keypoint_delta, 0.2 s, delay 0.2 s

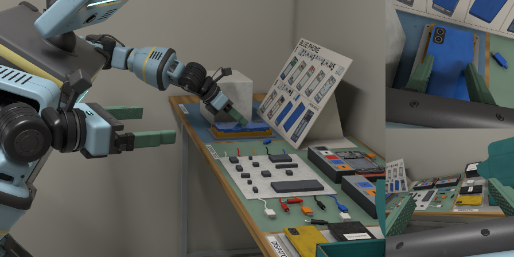R -64 288 997, 87 7 50, 49 8 -87, 110. L 159 537 1932, 74 66 14, 19 0 -98, 48. Base. Camera 585, 0 28 96, 100 -1 0

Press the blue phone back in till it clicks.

L499505499 B500500500
